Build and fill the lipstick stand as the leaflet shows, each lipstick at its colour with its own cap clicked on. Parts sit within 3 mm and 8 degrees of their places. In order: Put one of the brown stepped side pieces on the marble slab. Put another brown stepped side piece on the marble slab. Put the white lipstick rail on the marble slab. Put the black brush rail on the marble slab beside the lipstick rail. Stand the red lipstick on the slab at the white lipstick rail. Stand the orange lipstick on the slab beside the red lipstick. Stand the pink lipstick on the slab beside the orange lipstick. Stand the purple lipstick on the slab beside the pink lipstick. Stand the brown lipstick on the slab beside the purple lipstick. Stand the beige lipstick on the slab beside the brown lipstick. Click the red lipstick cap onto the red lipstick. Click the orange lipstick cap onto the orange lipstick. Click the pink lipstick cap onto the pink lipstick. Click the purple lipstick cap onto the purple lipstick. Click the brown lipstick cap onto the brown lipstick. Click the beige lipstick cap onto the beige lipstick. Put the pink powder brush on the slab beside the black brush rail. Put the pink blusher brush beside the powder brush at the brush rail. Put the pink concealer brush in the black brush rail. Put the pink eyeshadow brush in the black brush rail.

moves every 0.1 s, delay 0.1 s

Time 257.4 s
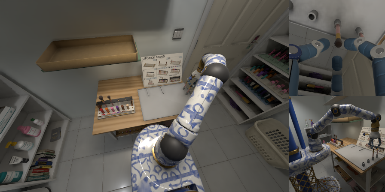C553 R612652394500600500499500600026t500479647i518511647m482511647e577564325 E489554

R499518501
R500522501
R500521500t500503500i498498500m502498500
R500515500t500505500i496497500m504497500
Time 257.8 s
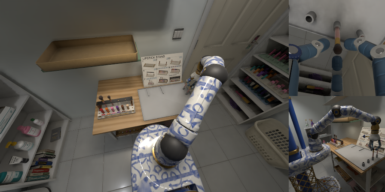C553 R612661395500600500499500600026t500479647i518511647m482511647e578568327 E489554

R500509500t500505500m505497500
R500504500t500505500i495498500m505497500
Rt500505500i495498500m505497500
R500500500t500505500i495498500m505497500
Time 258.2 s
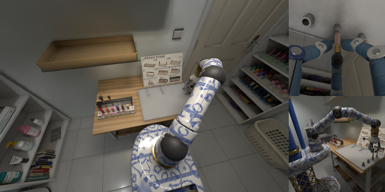C553 R612663395500600500499500600015t500485647i514508647m487508647e578569328 E489554

Rt500505500i495497500m505497500
Rt500505500i495497500m505497500
Rt500502499i497498498m504498498
Rt500505496i492495494m508495494
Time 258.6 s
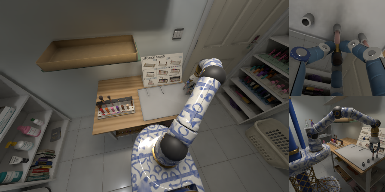C553 R612663395500600500499500600007t500489648i510506648m490506648e578568328 E489554

Rt500509494i488493491m513493491
Ri487493492
Ri488493493
R500499500
R500494500
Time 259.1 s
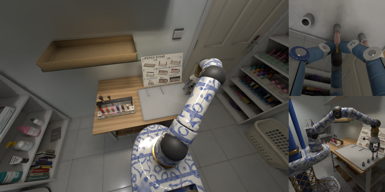C553 R612663395500600500499500600005t500489646i510506646m491505646e578569328 E489554

R500488500
R500481500
R499475500
R494465499
